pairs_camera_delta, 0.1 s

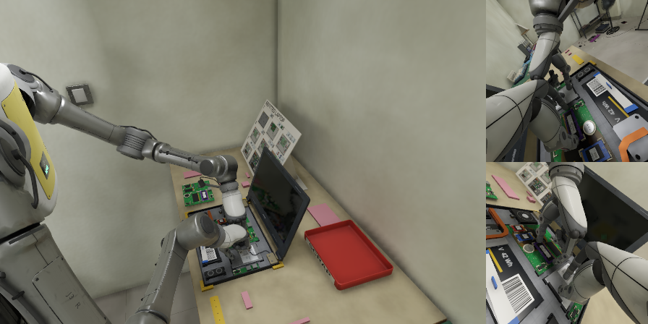R -21 287 929, 13 82 56, 75 -45 49, 5, tips 16 35 134, 17 66 136, 7 47 80, -11 43 71. L -32 244 1002, 6 86 50, -32 -46 83, 36, tips 13 -15 134, 16 -87 135, 7 -47 78, -11 -44 70. Base. Camera 1602, -6 -85 -52

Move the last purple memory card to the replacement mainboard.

R: position x=+0 y=+0 z=+0 rotation rx=+0.0 ry=+0.1 rz=-0.1 grip=+1 thumb thumb_x=+0 thumb_y=+0 thumb_z=+0 index index_x=+0 index_y=+0 index_z=+0 middle middle_x=+0 middle_y=+0 middle_z=+0 ring ring_x=+0 ring_y=+0 ring_z=+0 | L: position x=+0 y=+0 z=+0 grip=+1 thumb thumb_x=+0 thumb_y=+0 thumb_z=+0 index index_x=+0 index_y=+0 index_z=+0 middle middle_x=+0 middle_y=+0 middle_z=+2 ring ring_x=+0 ring_y=+0 ring_z=+2 | base forward=+0 left=+0 turn_left=+0.0
